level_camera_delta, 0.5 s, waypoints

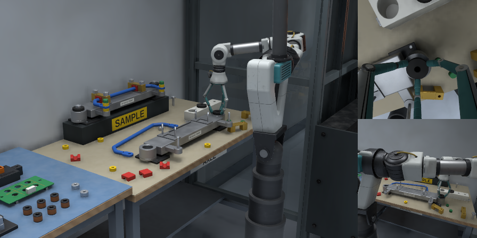R 196 753 2364, 0 100 0, 100 0 1, 46, tips 0 -31 199, 26 15 199, -24 14 199. Base. Camera 1648, 0 32 95, 100 0 0

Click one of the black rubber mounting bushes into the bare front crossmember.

R500501500500500500484t500534488i456475478m543477480
